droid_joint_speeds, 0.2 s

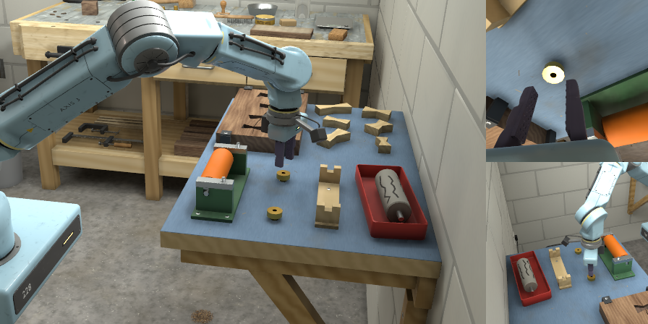R joints -4 51 42 75 -57 79 -130, 607 274 55, 0 1 -100, -38 -92 0, 37. Torso joints 460. Camera 683 -867 571, -12 90 -42, 99 15 3

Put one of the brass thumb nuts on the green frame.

[0.00, 0.07, -0.03, 0.06, 0.00, -0.15, 0.14, 0.49, 0.000]
